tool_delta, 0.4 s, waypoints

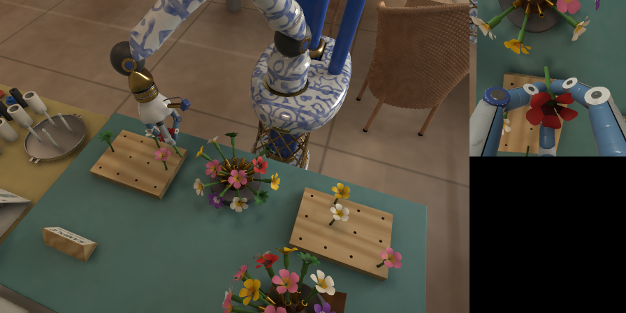R -190 645 537, 22 97 -12, -65 5 -76, 8, tips 0 -10 145, 11 5 145, -12 6 145. Base. Camera 867, -1 81 59, 100 1 0

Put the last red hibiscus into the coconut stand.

R542433519506524490492t500504498i487497494m512497494 B500500500
